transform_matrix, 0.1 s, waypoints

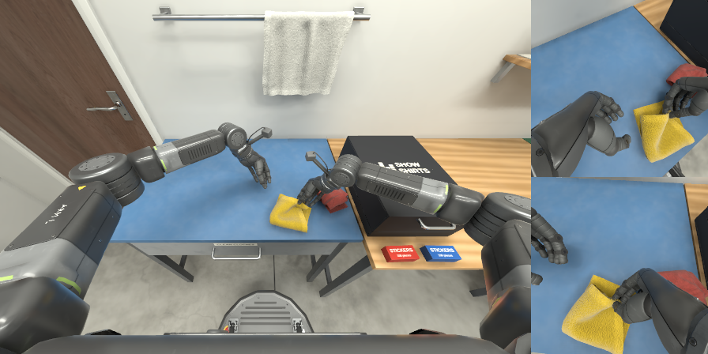R 446 -131 214, -32 54 -78, 84 -22 -50, 0, tips 15 42 122, 22 55 126, 4 54 124, -12 49 122, -28 51 109. L 498 -4 259, -55 -34 -76, -84 22 50, 36, tips 15 -21 124, 21 -73 125, 4 -73 125, -12 -73 122, -27 -75 109. Base. Head 0 48. Camera 78 -1 772, 66 0 -75, 0 -100 0
right matrix: 0.437 0.840 -0.323 0.446 0.815 -0.217 0.538 -0.131 0.381 -0.498 -0.779 0.214; gripper: 0.000; thumb: 0.015 0.042 0.122; index: 0.022 0.055 0.126; middle: 0.004 0.054 0.124; ring: -0.012 0.049 0.122; little: -0.028 0.051 0.109
left matrix: 0.002 -0.836 -0.549 0.498 -0.915 0.220 -0.339 -0.004 0.404 0.503 -0.764 0.259; gripper: 0.036; thumb: 0.015 -0.021 0.124; index: 0.021 -0.073 0.125; middle: 0.004 -0.073 0.125; ring: -0.012 -0.073 0.122; little: -0.027 -0.075 0.109
base: 0.000 0.000 0.000
head: -0.002 0.838

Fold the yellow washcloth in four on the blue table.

right matrix: 0.439 0.834 -0.334 0.433 0.823 -0.224 0.523 -0.126 0.361 -0.504 -0.785 0.239; thumb: 0.016 0.054 0.118; index: 0.020 0.045 0.122; middle: 0.004 0.052 0.123
left matrix: 0.003 -0.840 -0.543 0.488 -0.914 0.219 -0.343 -0.008 0.407 0.497 -0.767 0.264; little: -0.028 -0.075 0.110
head: -0.002 0.833
